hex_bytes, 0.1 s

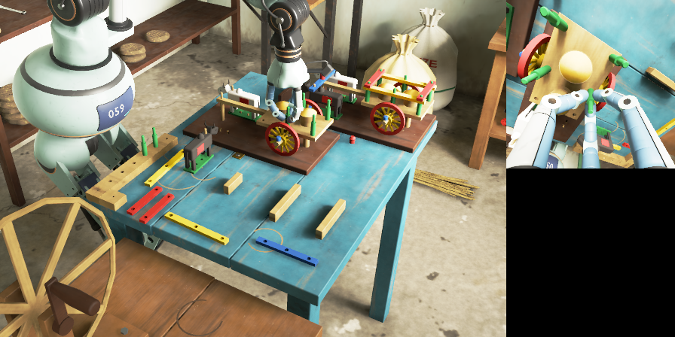R 78 733 1243, 2 100 -1, -51 0 -86, 8, tips 0 -12 146, 10 6 146, -11 6 146. Base. Camera 849, 0 58 81, 100 1 0

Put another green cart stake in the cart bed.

8007FF807800800800FFF800800800800800800800800800800800800
